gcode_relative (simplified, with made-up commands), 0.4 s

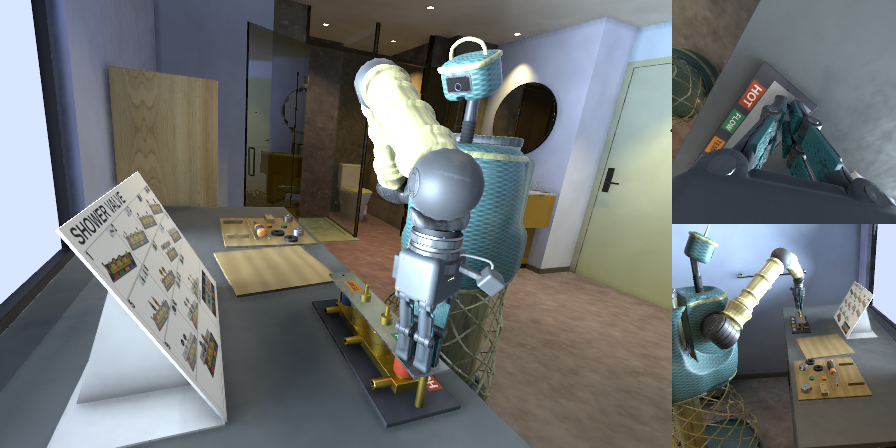R 802 241 89, -1 1 -100, 99 -12 -1, 8. Base. Camera 1201 390 364, -76 -60 -25, -63 77 9

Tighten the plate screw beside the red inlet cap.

G91 G1 X4.8 Y1.8 Z0.1 A0.3 B-0.1 C19.8 S14.0
